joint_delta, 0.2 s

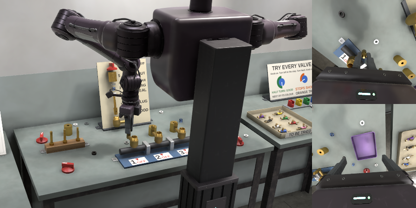R joints 85 78 -102 108 -75 -6 -55, 395 -386 173, 0 0 -100, -10 -100 0, 110. L joints 91 29 -128 119 -56 -16 -140, 321 114 96, 0 0 -100, 72 -70 0, 16. Torso joints 844. Base. Camera -1121 741 896, 82 -42 -40, -43 -90 6

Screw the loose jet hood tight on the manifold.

L527481469502526515267511 B500500500
